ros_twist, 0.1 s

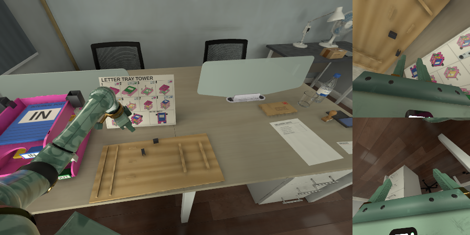R 169 -326 725, 41 0 -91, -2 100 -1, 110. L 488 388 904, 27 -12 -95, 57 82 6, 29. Base. Head 20 44. Camera 134 28 1405, 68 25 -69, 34 -94 0

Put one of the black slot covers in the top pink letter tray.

right_twist: {linear: {x: 0.000, y: 0.000, z: 0.000}, angular: {x: 0.00, y: 0.00, z: 0.00}}
right_gripper: {position: 0.110}
left_twist: {linear: {x: 0.100, y: -0.166, z: -0.136}, angular: {x: 0.02, y: 0.10, z: -0.65}}
left_gripper: {position: 0.029}
cmd_vel: {linear: {x: 0.000, y: 0.000}, angular: {z: 0.00}}
head: {pan: 0.00, tilt: 0.00}
